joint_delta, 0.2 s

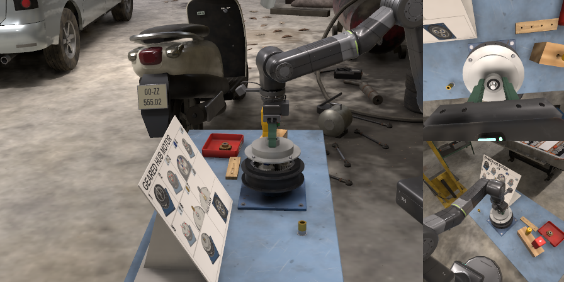R joints 3 34 69 0 77 20, 596 -95 173, 0 0 -100, -39 -92 0, 39. Torso joints 412. Base. Camera 1152 1338 806, -24 -89 -38, -96 27 -4

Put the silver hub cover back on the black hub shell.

R499502502500498501490 B500500500
